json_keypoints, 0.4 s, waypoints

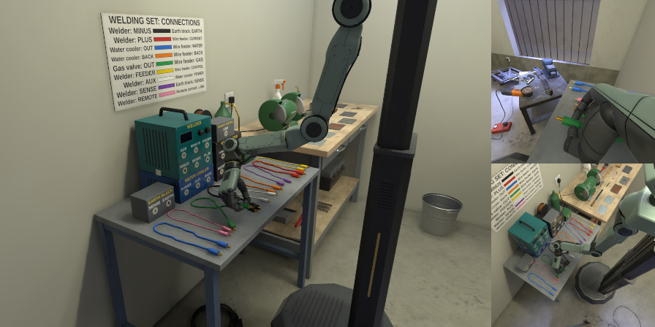R 361 217 849, -51 4 -86, 11 99 -2, 3, tips 22 39 128, 24 69 130, 8 54 75, -13 51 67. Base. Camera -163 1213 1480, 43 -83 -37, -89 -46 0
{"arm": {"points": [422.0, 212.8, 951.6, 359.3, 206.0, 848.9, 361.9, 228.8, 848.4], "thumb": [21.7, 39.5, 127.8], "index": [24.4, 68.9, 130.1], "middle": [8.0, 54.2, 75.3], "ring": [-13.5, 51.4, 67.3]}, "base": [0.0, 0.0, 0.000]}

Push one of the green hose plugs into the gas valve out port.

{"arm": {"points": [419.5, 218.7, 1025.1, 358.6, 216.9, 921.2, 367.5, 234.4, 917.6], "thumb": [25.3, 62.8, 114.9], "index": [29.7, 46.7, 115.6], "middle": [8.0, 53.4, 75.9], "ring": [-13.5, 51.4, 67.2]}}
